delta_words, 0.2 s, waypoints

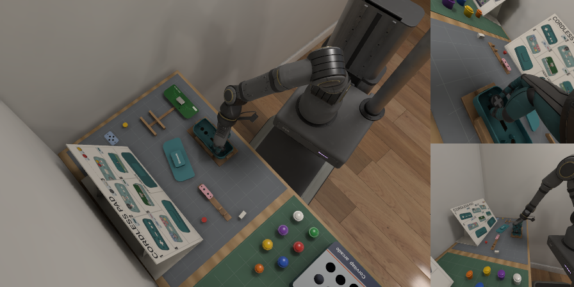R 55 1241 493, 0 100 0, -49 0 -87, 14, tips 12 21 104, 12 58 105, 6 38 53. Base. Camera 1275, 3 93 38, 100 -3 0

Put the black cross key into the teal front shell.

R left 1 down 2 ccw 1 close 14t501513497i502487497m500500500 B500500500
